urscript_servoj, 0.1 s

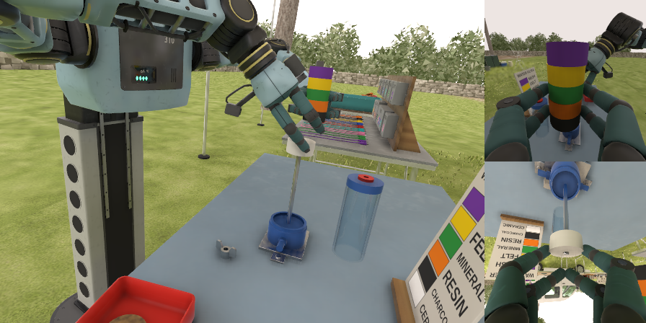R joints 102 42 -96 114 -113 58 142, 545 -44 215, 59 34 -73, -49 87 1, 40, tips 18 -27 131, 19 29 131, -19 6 125, -19 -7 125. L joints 108 68 -126 114 -143 -31 -44, 502 99 249, 37 -93 0, -93 -37 0, 40, tips 19 29 131, 19 -28 131, -19 -28 130, -19 28 130. Torso joints 630. Base. Camera 699 -519 320, -48 81 -32, 84 53 9
servoj([1.7801, 0.7365, -1.6724, 1.9940, -1.9785, 1.0092, 2.4771]) # right
rq_move(163) # right
set_thumb([0.018, -0.027, 0.131]) # right
set_index([0.019, 0.029, 0.131]) # right
set_middle([-0.019, 0.006, 0.125]) # right
set_ring([-0.019, -0.007, 0.125]) # right
servoj([1.8770, 1.1828, -2.2043, 1.9892, -2.4940, -0.5434, -0.7609]) # left
rq_move(163) # left
set_thumb([0.019, 0.029, 0.131]) # left
set_index([0.019, -0.028, 0.131]) # left
set_middle([-0.019, -0.028, 0.130]) # left
set_ring([-0.019, 0.028, 0.130]) # left
set_torso([0.630])
set_base([0.000, 0.000, 0.0000])

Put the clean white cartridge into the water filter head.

servoj([1.7667, 0.7372, -1.7158, 2.0053, -2.0297, 0.9742, 2.5122]) # right
rq_move(198) # right
set_thumb([0.019, -0.009, 0.126]) # right
set_index([0.019, 0.002, 0.122]) # right
set_middle([-0.019, 0.004, 0.123]) # right
set_ring([-0.019, -0.004, 0.124]) # right
servoj([1.8820, 1.1858, -2.2051, 1.9936, -2.4962, -0.5410, -0.7576]) # left
rq_move(197) # left
set_thumb([0.019, 0.016, 0.128]) # left
set_index([0.019, -0.005, 0.124]) # left
set_middle([-0.019, -0.005, 0.122]) # left
set_ring([-0.019, 0.005, 0.123]) # left
set_base([0.000, 0.000, -0.0006])
